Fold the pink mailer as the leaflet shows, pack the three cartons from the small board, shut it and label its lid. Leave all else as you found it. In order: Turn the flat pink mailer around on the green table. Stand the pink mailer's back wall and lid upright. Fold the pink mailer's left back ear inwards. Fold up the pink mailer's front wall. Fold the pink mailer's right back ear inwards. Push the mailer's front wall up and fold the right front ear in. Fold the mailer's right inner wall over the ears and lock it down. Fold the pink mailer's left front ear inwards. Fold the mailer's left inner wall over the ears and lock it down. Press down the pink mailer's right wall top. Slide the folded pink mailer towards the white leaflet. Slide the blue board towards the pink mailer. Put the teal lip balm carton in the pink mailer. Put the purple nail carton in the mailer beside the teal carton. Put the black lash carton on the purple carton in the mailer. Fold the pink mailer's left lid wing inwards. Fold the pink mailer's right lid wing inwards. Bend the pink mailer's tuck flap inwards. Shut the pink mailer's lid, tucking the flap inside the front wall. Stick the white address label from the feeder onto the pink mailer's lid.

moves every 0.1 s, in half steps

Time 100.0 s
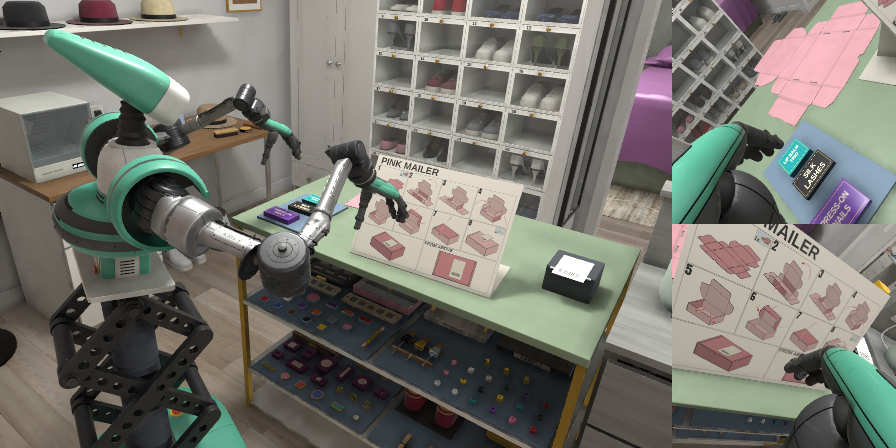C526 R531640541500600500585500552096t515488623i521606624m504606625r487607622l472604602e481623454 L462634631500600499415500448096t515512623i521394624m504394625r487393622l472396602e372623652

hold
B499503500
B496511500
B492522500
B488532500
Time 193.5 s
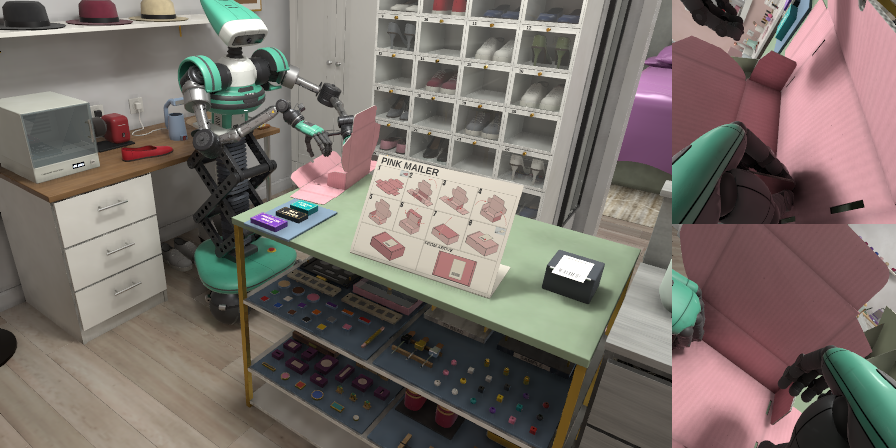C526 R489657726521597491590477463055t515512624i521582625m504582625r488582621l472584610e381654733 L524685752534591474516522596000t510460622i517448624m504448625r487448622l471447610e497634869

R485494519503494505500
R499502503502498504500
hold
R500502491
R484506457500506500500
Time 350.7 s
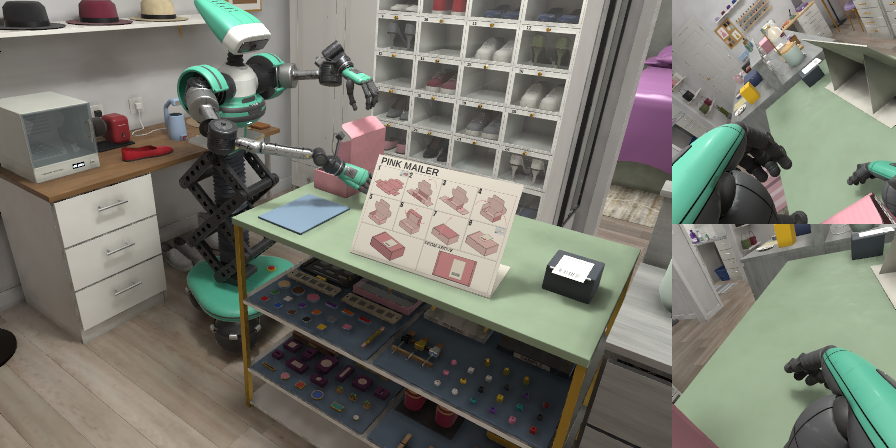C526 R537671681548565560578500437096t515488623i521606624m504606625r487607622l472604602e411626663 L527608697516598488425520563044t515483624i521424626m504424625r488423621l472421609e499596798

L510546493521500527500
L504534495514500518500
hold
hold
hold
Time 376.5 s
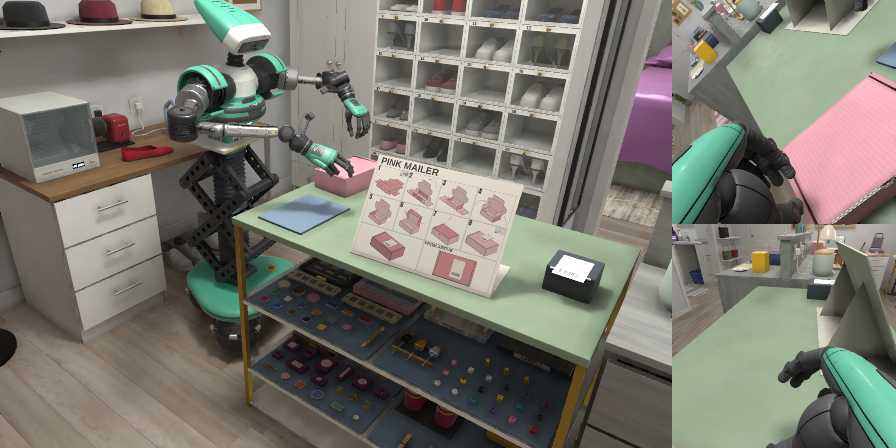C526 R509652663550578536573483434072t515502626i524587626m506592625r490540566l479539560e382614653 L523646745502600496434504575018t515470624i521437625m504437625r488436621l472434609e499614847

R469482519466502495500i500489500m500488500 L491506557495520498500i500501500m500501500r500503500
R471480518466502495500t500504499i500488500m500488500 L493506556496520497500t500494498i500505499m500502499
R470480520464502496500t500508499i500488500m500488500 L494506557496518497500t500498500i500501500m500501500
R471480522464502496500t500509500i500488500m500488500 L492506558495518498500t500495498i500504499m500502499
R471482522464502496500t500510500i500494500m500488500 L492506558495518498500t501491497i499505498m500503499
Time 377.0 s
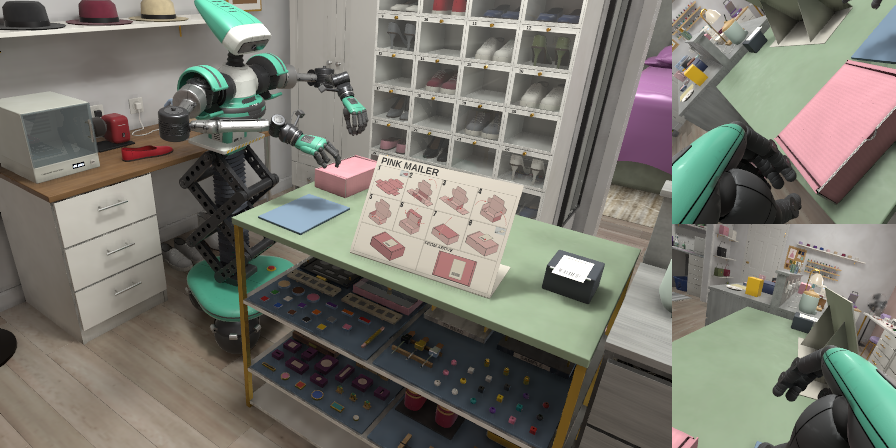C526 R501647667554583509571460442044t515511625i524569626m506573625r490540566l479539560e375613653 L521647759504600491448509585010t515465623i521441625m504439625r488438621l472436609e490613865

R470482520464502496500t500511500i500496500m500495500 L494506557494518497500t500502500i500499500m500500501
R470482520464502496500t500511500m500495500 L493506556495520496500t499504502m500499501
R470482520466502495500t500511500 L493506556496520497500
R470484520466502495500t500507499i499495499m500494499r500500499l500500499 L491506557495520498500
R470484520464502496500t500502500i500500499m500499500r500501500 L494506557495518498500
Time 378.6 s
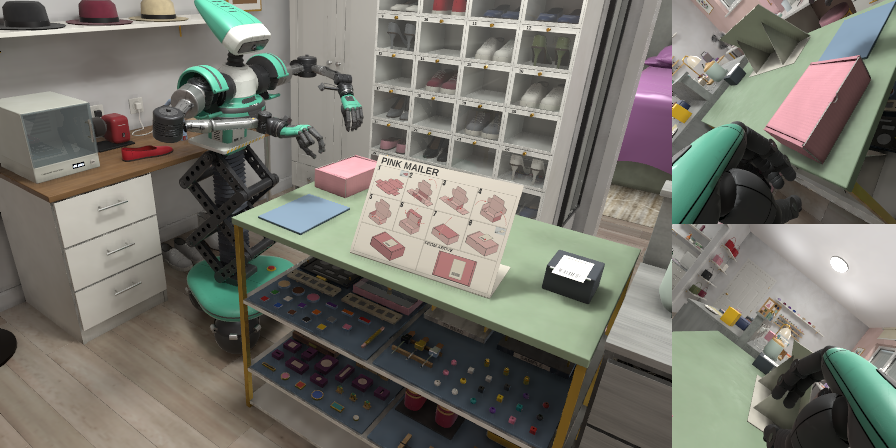C526 R489640673559574468566433465024t515527625i524567625m506566625r490540567l479539559e370614653 L518650781505598484471517594014t515467625i521439625m504439625r488438621l472436609e469604886

hold
hold
Re496512502
Re493524504
Re494530506
Re495534507
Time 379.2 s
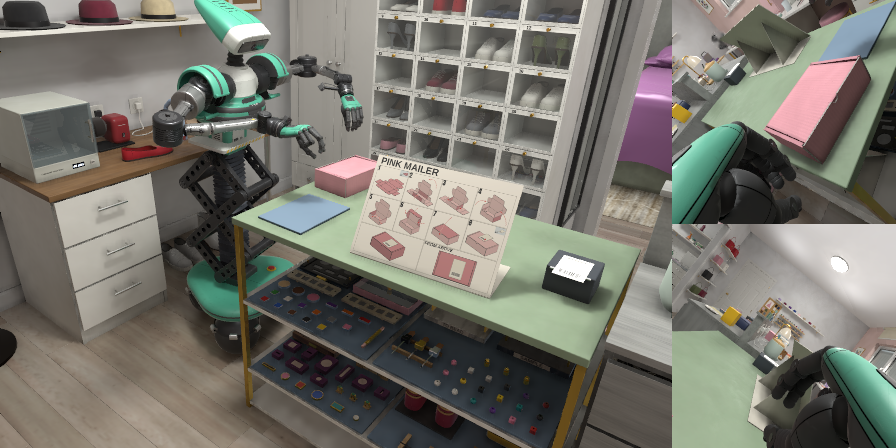C526 R489640673559574468566433465024t515527625i524567625m506566625r490540567l479539559e370618654 L518650781505598484471517594014t515467625i521439625m504439625r488438621l472436609e469604886

Re494540510
Re492544511
Re496544514
Re495548516
R500498500500500500500e494552519
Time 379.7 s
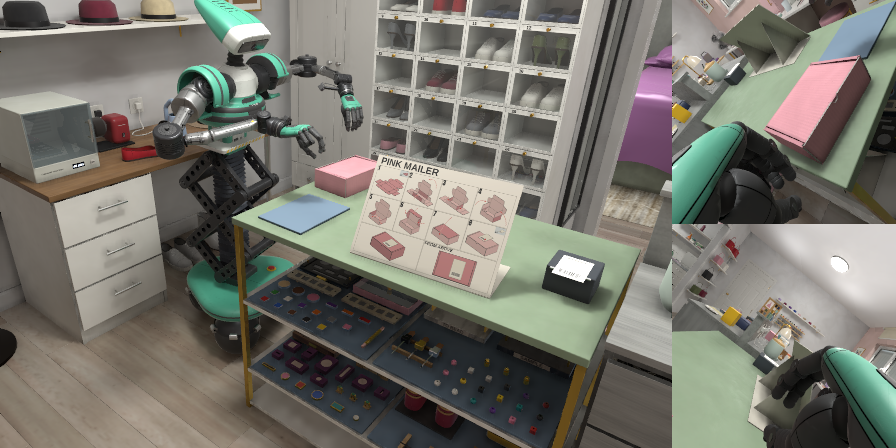C526 R489640673559574468566433465024t515527625i524567625m506566625r490540567l479539559e368629657 L518649781505598483471517594014t515467625i521439625m504439625r488438621l472436609e469604886

R500500500e497560524
Re501566531
Re500570538
Re504574546
Re507578553
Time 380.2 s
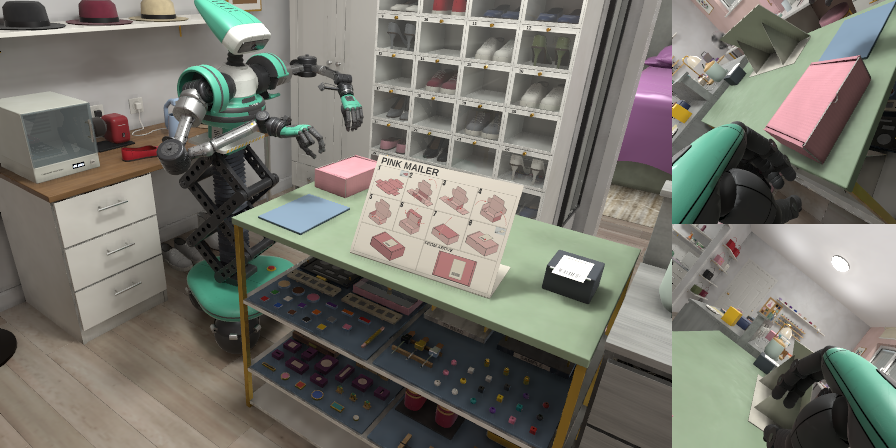C526 R489640673559575469566433465024t515527625i524567625m506566625r490540567l479539559e368646666 L518649781505598484471517594014t515467625i521439625m504439625r488438621l472436609e469604886

Re512578561
R500500500e514576569
Re516562564
hold
Re503512514
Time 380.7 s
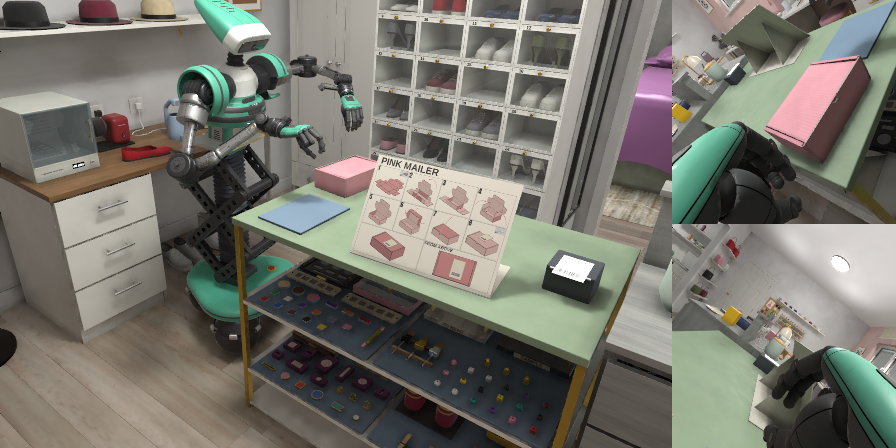C526 R489640673559574469566433465024t515527625i524567625m506566625r490540567l479539559e371662680 L518650781505598484471517594014t515467625i521439625m504439625r488438621l472436609e469604886

hold
hold
hold
B500499500
B499495499
B499489498
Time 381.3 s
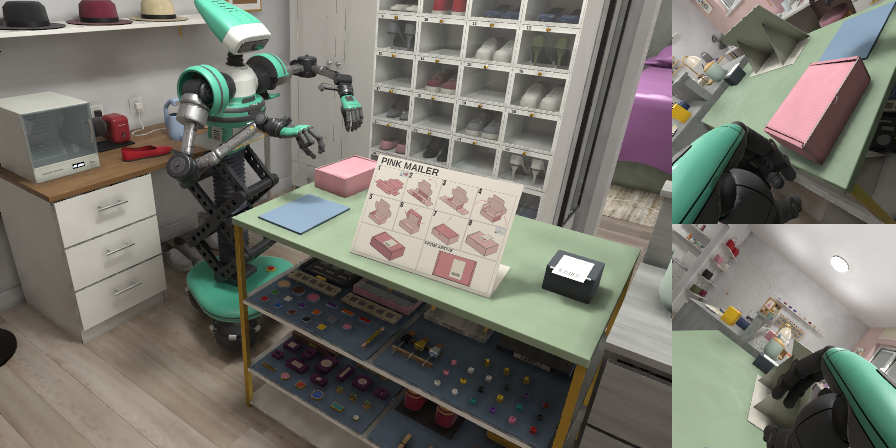C526 R488640672559574468566433465024t515527625i524567625m506566625r490540567l479539559e370662680 L517650780505598483471518594014t515467625i521439625m504439625r488438621l472436609e469604885

R496500497 B499483498
L495496496500500500500 B498477497
L498498496 B497471496
B496465495
B496461494
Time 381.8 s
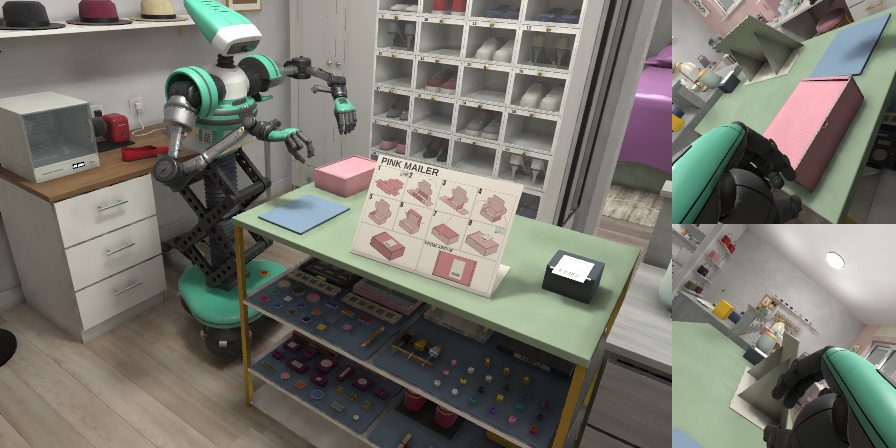C526 R479640659558574467565433464024t515527625i524567625m506566625r490540567l479539559e362662670 L509650767505598483473518595014t515467625i521439625m504439625r488438621l472436609e463604873

B496456493
B495452493
B495448492
B494444492
B494441491
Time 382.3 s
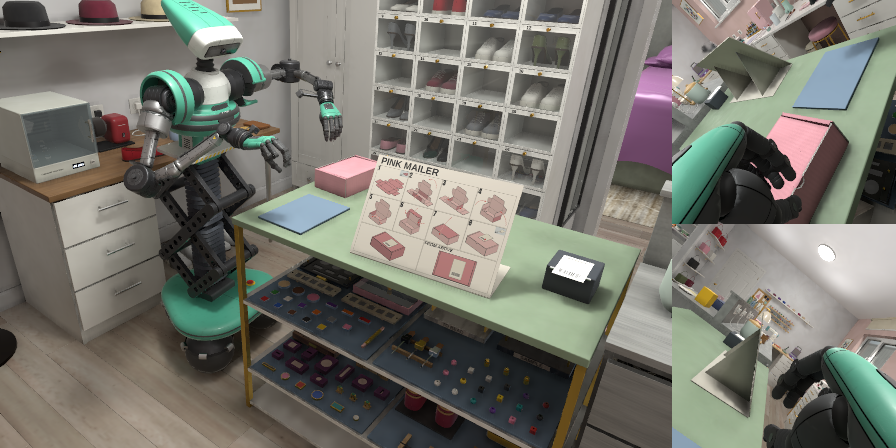C526 R461640635558574466564433463024t515527625i524567625m506566625r490540567l479539559e345662649 L494650741504598483475518595014t515467625i521439625m504439625r488438621l472436609e451604850

B494439491
B494438491
B493436491
B493436490
B494436490
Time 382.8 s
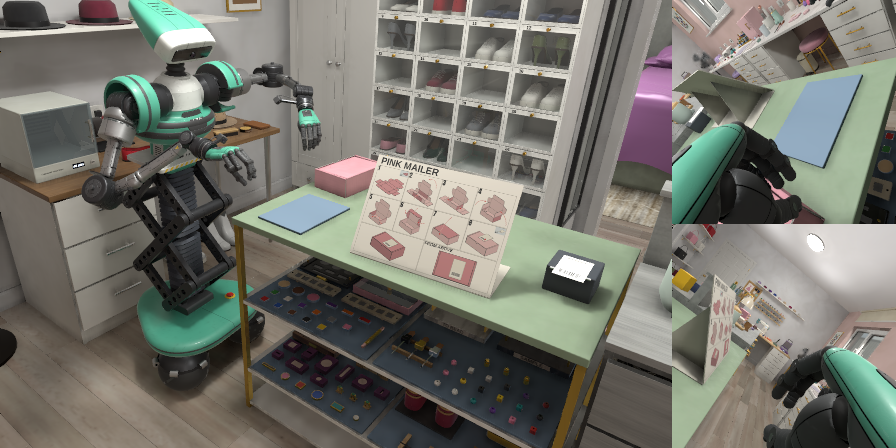C526 R437640605556574464563433460024t515527625i524567625m506566625r490540567l479539559e322662624 L474649711504598483479518596014t515467625i521439625m504439625r488438621l472436609e435604821

B494436491
B493437491
B493439491
B494442491
B495445492
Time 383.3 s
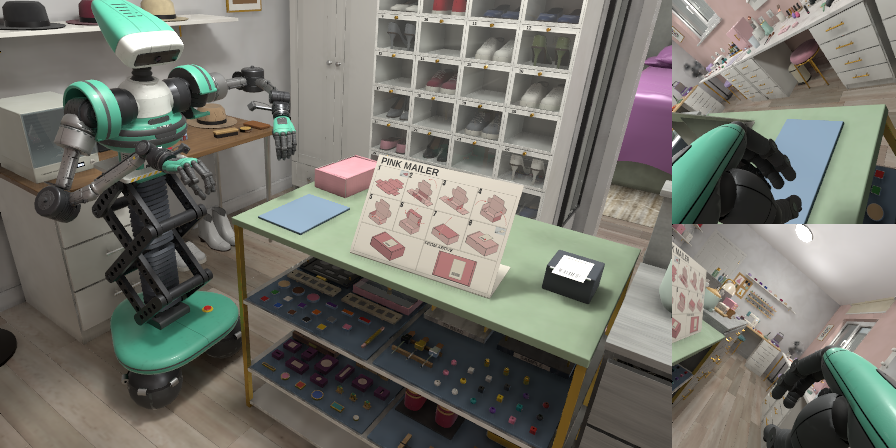C526 R413640577555574462561433458024t515527625i524567625m506566625r490540567l479539559e299662600 L453649682503598483482518597014t515467625i521439625m504439625r488438621l472436609e419604793

B495448492
B495452493
B496456494
B496461494
B496466495
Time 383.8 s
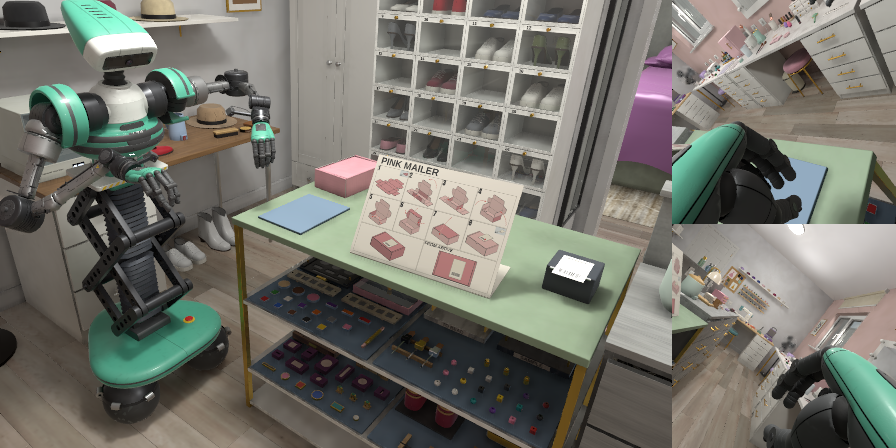C526 R395640557554574461560433457024t515527625i524567625m506566625r490540567l479539559e281662582 L438649661503598483484517597014t515467625i521439625m504439625r488438621l472436609e405604773

B497472496
B498477497
B499483497
B499489498
B500495499
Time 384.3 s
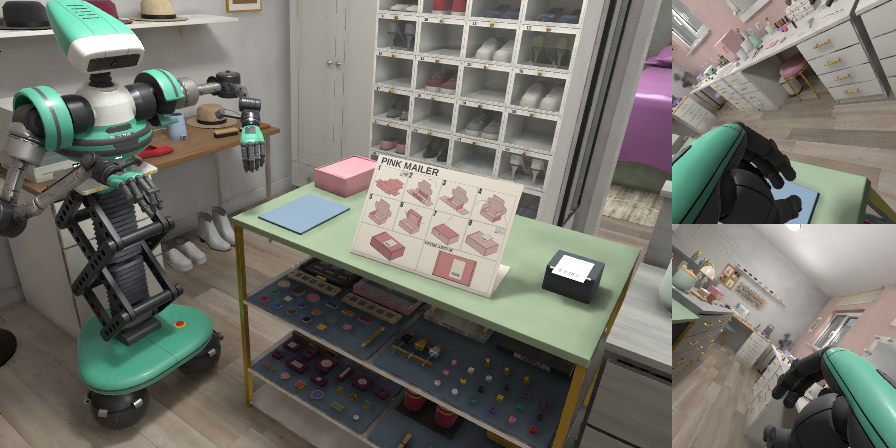C526 R388640550554574460560433456024t515527625i524567625m506566625r490540567l479539559e273662574 L432649653503598483485517597014t515467625i521439625m504439625r488438621l472436609e399604763

B502496500
B507494500
B512489500
B518484500
B524478500
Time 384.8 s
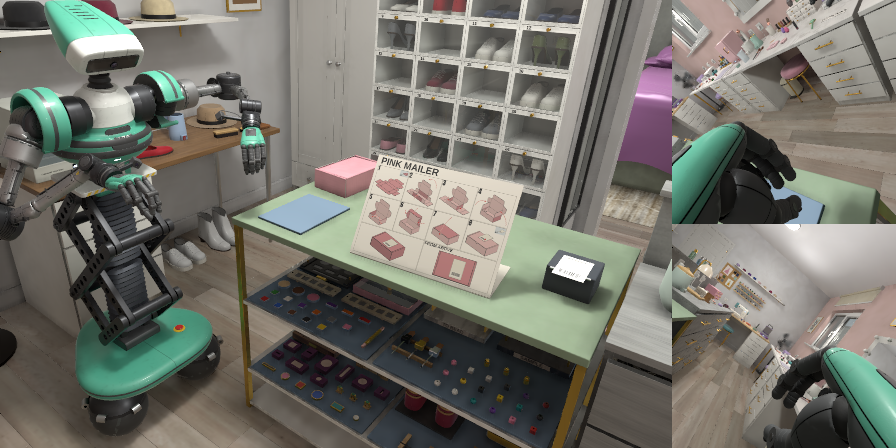C526 R390640543554574460560433456024t515527625i524567625m506566625r490540567l479539559e274662568 L433649645503598482485518597014t515467625i521439625m504439625r488438621l472436609e400604757

B529474499
B532470499
B536466500
B540463500
B543461499
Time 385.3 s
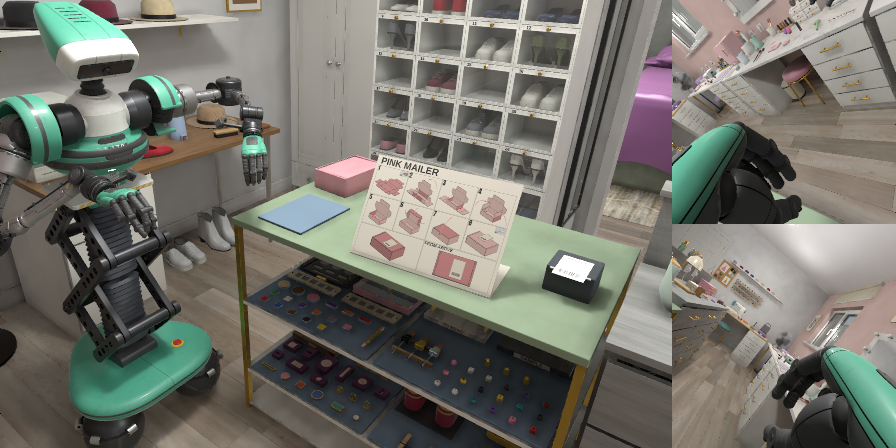C526 R394640518554574460560433456024t515527625i524567625m506566625r490540567l479539559e278662545 L438649620503598482485518597014t515467625i521439625m504439625r488438621l472436609e405604733

B545459499
B546457499
B547456499
B547456499
B547457500
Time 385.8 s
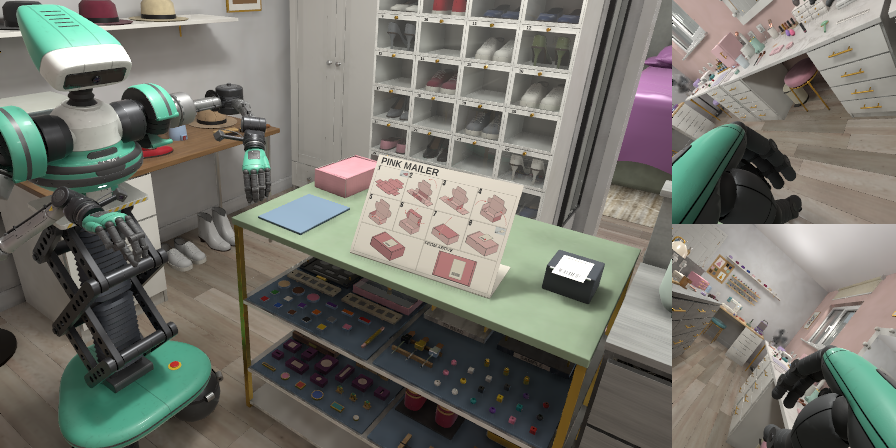C526 R400640485554574460560433456024t515527625i524567625m506566625r490540567l479539559e284662513 L444649587503598483485518597014t515467625i521439625m504439625r488438621l472436609e411604701

B545458500
B543460499
B540463499
B537466499
B533470500
